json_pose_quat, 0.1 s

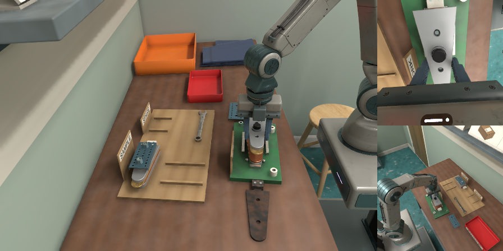R 425 120 84, 0 0 -100, -100 8 0, 45. Base. Camera 525 822 617, 11 -81 -58, -99 -8 -7
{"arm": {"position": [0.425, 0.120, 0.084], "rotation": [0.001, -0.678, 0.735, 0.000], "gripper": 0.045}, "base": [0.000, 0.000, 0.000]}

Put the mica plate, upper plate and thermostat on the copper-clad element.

{"arm": {"position": [0.425, 0.120, 0.074], "gripper": 0.039}}
